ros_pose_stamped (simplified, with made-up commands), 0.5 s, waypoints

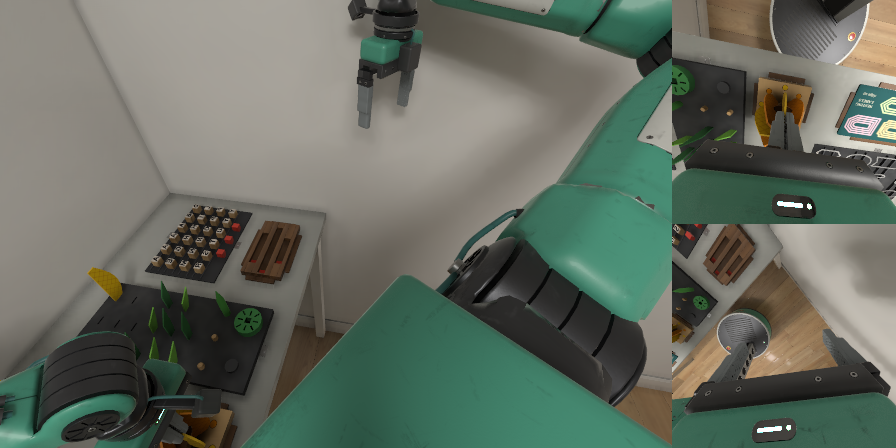R 409 -527 403, 0 0 -100, 0 -100 0, 110. L 340 25 133, -1 0 -100, -53 85 1, 2. Base. Camera 108 -62 653, 47 -52 -71, -74 -67 0
right_pose: {position: {x: 0.4094, y: -0.5270, z: 0.4026}, orientation: {x: -1.000, y: 0.000, z: 0.001, w: 0.001}}
right_gripper: {position: 0.1100}
left_pose: {position: {x: 0.3399, y: 0.0248, z: 0.1334}, orientation: {x: 0.275, y: -0.961, z: -0.002, w: 0.006}}
left_gripper: {position: 0.0018}
base: {forward: 0.0000, left: 0.0000, turn_left: 0.000}

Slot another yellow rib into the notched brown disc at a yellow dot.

right_pose: {position: {x: 0.4099, y: -0.5268, z: 0.4024}, orientation: {x: -1.000, y: 0.000, z: 0.001, w: 0.000}}
left_pose: {position: {x: 0.3409, y: 0.0249, z: 0.1196}, orientation: {x: 0.276, y: -0.961, z: -0.003, w: 0.002}}
left_gripper: {position: 0.0000}
base: {forward: 0.0001, left: 0.0000, turn_left: 0.000}
